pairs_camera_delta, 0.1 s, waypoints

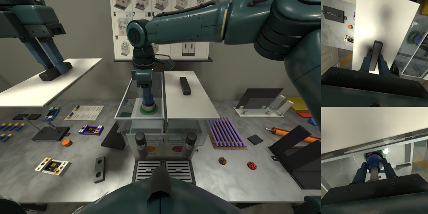R -51 -44 431, 1 75 66, 0 66 -75, 44. L -277 -102 284, 1 75 66, 100 -1 0, 21. Base. Head 0 41. Camera 532, 0 -75 -66

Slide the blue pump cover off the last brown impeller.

R: position x=+0 y=-11 z=-16 rotation rx=-0.1 ry=+0.0 rz=+0.1 grip=-10 | L: position x=+1 y=+0 z=-1 rotation rx=-0.2 ry=-0.5 rz=-0.2 grip=-21 | base forward=+0 left=+0 turn_left=+0.0 | head pan=+0.8 tilt=-0.6
